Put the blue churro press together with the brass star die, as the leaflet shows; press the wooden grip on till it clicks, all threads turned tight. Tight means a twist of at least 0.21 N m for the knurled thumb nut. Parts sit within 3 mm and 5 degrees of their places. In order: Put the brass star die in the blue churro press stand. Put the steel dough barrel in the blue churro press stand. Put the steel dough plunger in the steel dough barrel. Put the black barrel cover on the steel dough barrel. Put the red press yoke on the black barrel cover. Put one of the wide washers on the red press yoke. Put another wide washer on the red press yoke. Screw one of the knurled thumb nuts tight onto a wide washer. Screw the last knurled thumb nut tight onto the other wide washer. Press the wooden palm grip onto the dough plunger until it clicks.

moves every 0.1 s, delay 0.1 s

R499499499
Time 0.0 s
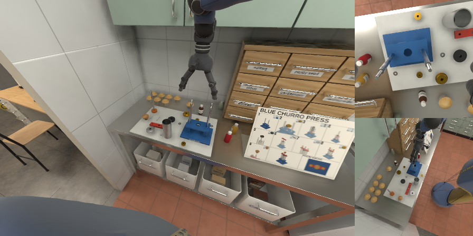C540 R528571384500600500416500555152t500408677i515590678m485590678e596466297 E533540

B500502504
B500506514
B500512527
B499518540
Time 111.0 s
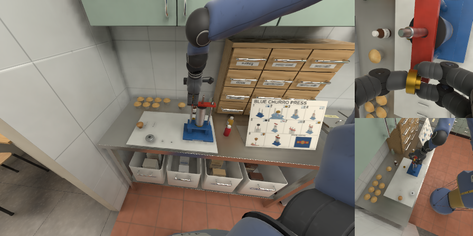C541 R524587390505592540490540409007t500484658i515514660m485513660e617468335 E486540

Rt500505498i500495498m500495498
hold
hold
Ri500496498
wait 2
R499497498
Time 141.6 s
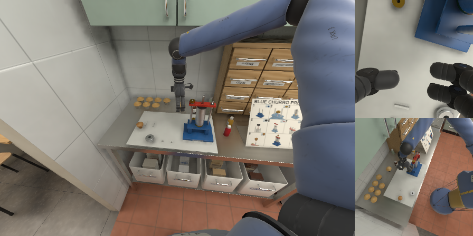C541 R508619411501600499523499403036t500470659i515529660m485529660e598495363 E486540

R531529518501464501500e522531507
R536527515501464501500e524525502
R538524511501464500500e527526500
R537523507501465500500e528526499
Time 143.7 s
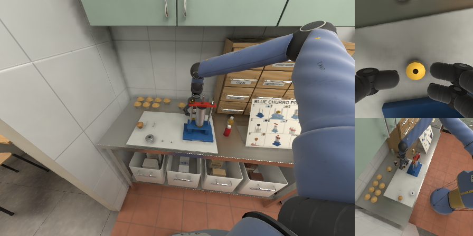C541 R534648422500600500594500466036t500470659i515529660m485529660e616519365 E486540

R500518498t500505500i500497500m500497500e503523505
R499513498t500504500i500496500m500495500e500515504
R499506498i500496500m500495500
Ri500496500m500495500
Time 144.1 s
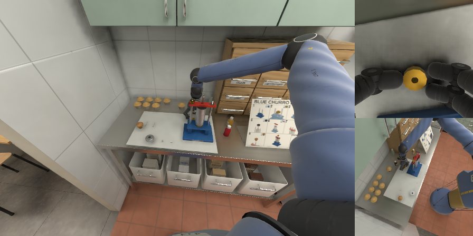C541 R534655422500600500594500466027t500476658i515525660m485525660e617525366 E486540

R499499499t500502500i500496500m500495500
Rt500502500i500496500m500495500
Rt500503500i500496500m500495500
Rt500498500i500500501m500495500
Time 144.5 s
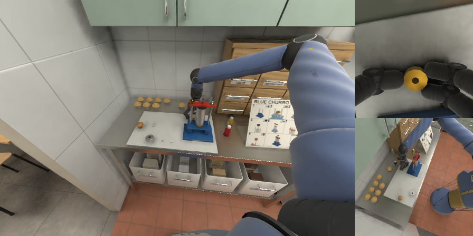C541 R534655422499600500594501466021t500477659i515522660m485519660e617525366 E486540

Ri500501500m500495500
Rt500502499i500498499m500499499
Rt500507497i500496498m500498498
Rt500510496i500493497m500496497
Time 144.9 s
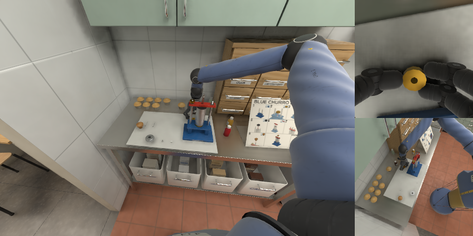C541 R534655422499600500594501466019t500477658i515521659m485517660e617525366 E486540

Rt500506498i500496499m500497499
Rt500505498i500495498m500495498
R499497498
R499492498t500506498i500494498
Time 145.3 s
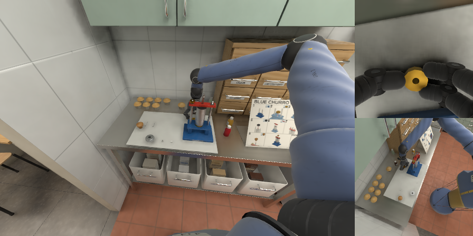C541 R534655422499600500594501466017t500479658i515520659m485517659e617525366 E486540

R500485499m500494498
R502475497
R505467493500502499500i500494498
R512461487500504499500t500508496i500493497m500494497
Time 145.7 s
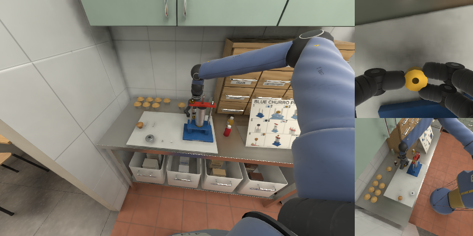C541 R535645420500600500594500465017t500479658i515520659m485517660e620521363 E486540

R519457482500504500500m500493497e524482481
R523457478499504500500t500509496i500492497e527482478
R524458477499505500500e527485477
R524459478499506499500
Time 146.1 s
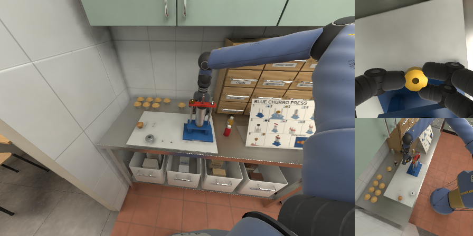C541 R543629413499600501591501459017t500479658i515520660m485517660e629514356 E486540

R524459478499505499500
R522459479499505499500
R520459481499505500500
R517458483499505500500e516487480
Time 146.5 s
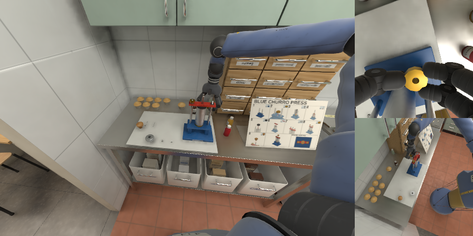C541 R555609404499600501587502451016t500479658i515519660m485517660e644508342 E486540

R515457484499506499500e511481481
R508455483499506499500e504473481
R500454480499507499500e499465480
R489459476499507499500e490456480
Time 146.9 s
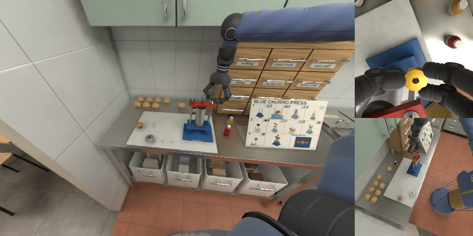C541 R559591396499600501582501443016t500479658i515519660m485517660e647496333 E486540

R480468474499506499500e483454482
R480481478499505499500e486470489
R484493485499504500500e494490498
R492506493e500503503
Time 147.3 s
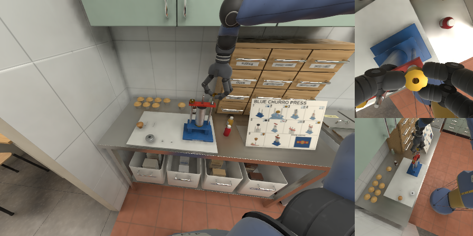C540 R553582388500600501578500437016t500479658i515520660m485517660e642482328 E486540

R498512497
R500508498
hold
hold
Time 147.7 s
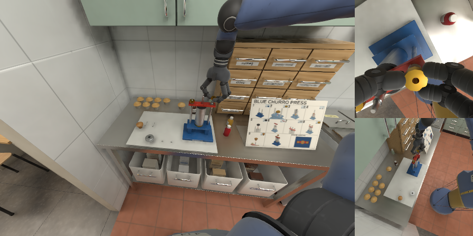C541 R551586387500600500577500436016t500479658i515520660m485517660e642483329 E486540

R498498498
hold
hold
R499499499
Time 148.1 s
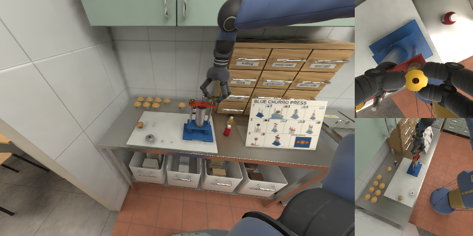C541 R551586387500600500577500437016t500479658i515520660m485517660e642483329 E486540

R499499499
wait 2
R499500498
R499502497
R499503497
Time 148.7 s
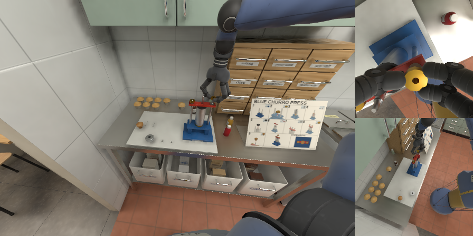C541 R551587387500600500577500437016t500479658i515520660m485517660e642484329 E486540

R498502498
R498501499
hold
hold
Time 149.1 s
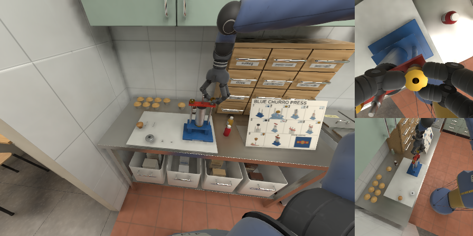C541 R551588387500600500577500437016t500479658i515520660m485517660e642484330 E486540

hold
hold
R499498498
R500497498
hold
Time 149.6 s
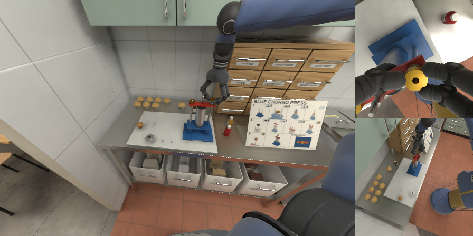C541 R551588387500600500577500437016t500479658i515520660m485517660e642484330 E486540

R499498498
hold
hold
R499502499t500508497i500491496
R499505499
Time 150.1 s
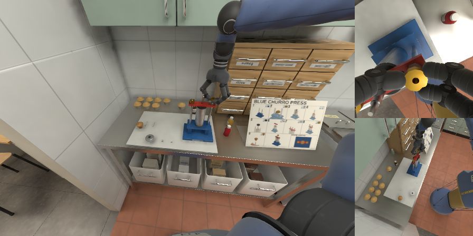C541 R551588387500600500577500437016t500479658i515520660m485517660e642484329 E486540

R499506499
R499505499501502500500
R499502499501508500500
R499500499500517500500e501502501
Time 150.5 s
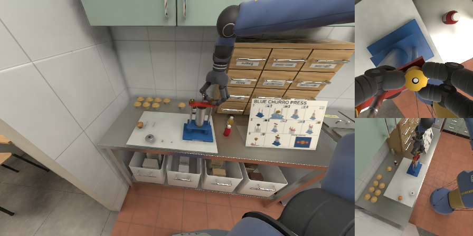C541 R551591387500600501575501434016t500479659i515519660m485517660e642486330 E486540

R499499499500531500500
R500499499500542499500
R500499499500546499500e502507503
R500499499500546500500
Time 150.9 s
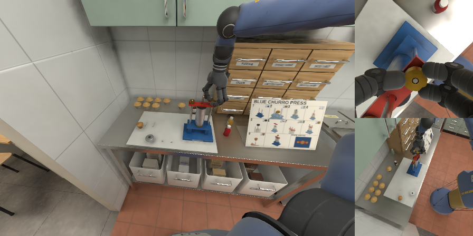C541 R551591387500600500533500406016t500479659i515519660m485517660e643488331 E486540

R500499498500539500500e503505501
R500499498500521500500
R499499498500506500500
hold
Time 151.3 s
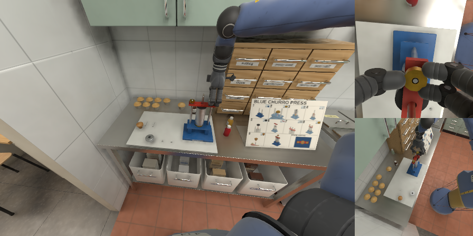C541 R551591387500600500489500401016t500479659i515519660m485517660e643488331 E486540

hold
Rt500505498i500495498m500496498
Rt500501500i500499500m500499500
Rt500499500i500501500m500501500
Rt500498500i500503500m500503500
Rt500497500i500503500m500504500
Ri500503500
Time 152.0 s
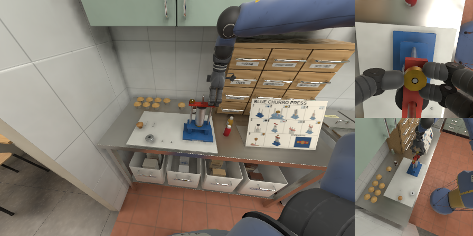C541 R551591387500600500488500401021t500477659i515521660m485518660e643488332 E486540

Rm500502500
Rm500503500
R503499496t500501500
R513500491
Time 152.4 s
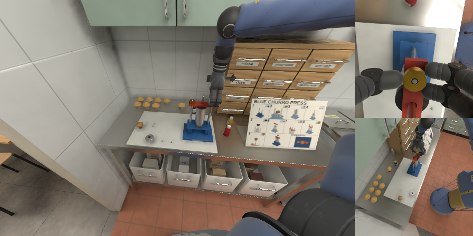C541 R552591387500600500489500401025t500475659i515523660m485522660e644489331 E486540

R517500492
R510499502
R497499511t500501499
R480499514500500499500
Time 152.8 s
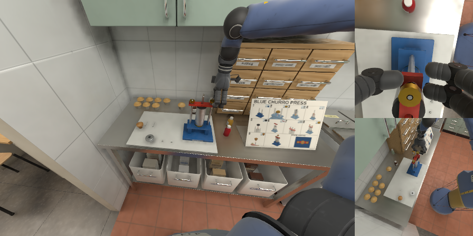C541 R557592387499600500488500401026t500476659i515523660m485524660e646491330 E486540

R471499510e476491516
R470500499m500493498e481492512
R480499489i500494499m500496499
R499499486i500492498
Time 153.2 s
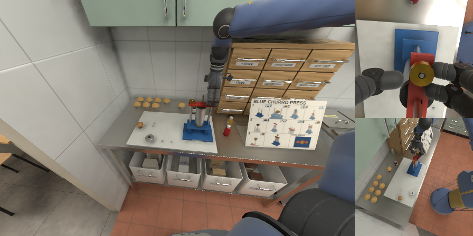C541 R548592389500600500489500401028t500476658i515529661m485524660e639487335 E486540

R517498487i500496499m500499500
R528497491i500499500m500501500
R528499496i500501500m500501500e521510487
R516499504e508505495
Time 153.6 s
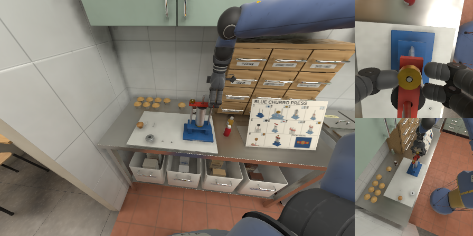C541 R553592385500600500489500401028t500471660i515522660m485522660e646490330 E486540

R498498512e493499506
R479499515
R470499510
R471500499m500492498
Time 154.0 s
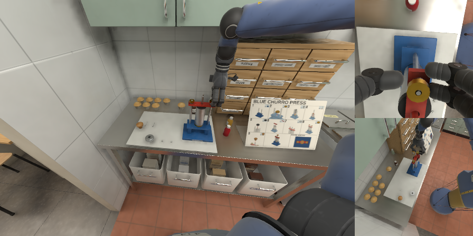C540 R552592390500600500489500401028t500476658i515525660m485528661e641488334 E486540

R480499489i500494499m500496499
R499499486i500492498m500499500
R517498487e519506487
R529498490i500499500e525510483
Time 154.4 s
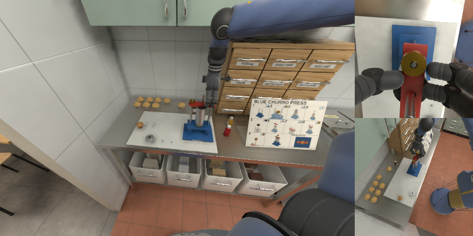C541 R548592385500600500489500401024t500476658i515523660m485523660e643488332 E486540

R528499495e521511487
R516499504e509507496
R498498513t500503499e493500507
R480499515t500501500i500501500e480495516
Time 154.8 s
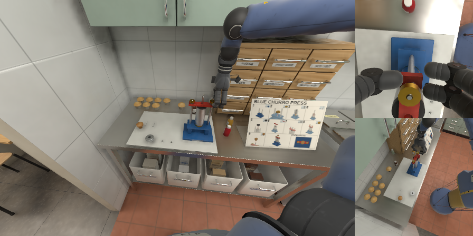C541 R557592386499600500488500401025t500475659i515522660m485523660e647491329 E486540

R470499510e477493517
R470500499t500499500m500492498e482495513
R480499490e493499505
R499499487i500493498m500499499e507503495
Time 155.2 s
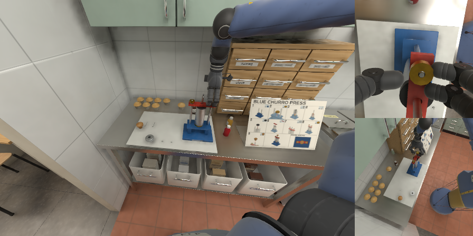C541 R547592388500600500489500401027t500476658i515527661m485523660e639487335 E486540

R517498487i500496499
R528498490i500499500m500501500
R528499495
R515499504t500505499
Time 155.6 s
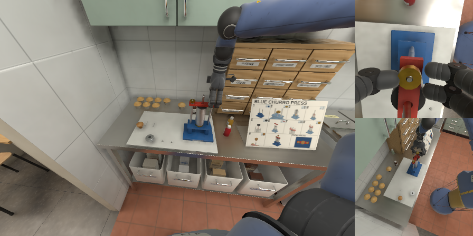C541 R553592385500600501489501401029t500471660i515522660m485523659e646489330 E486540

R497498513
R480499515t500501500
R471499510e477491516
R471500499m500492498e481491511
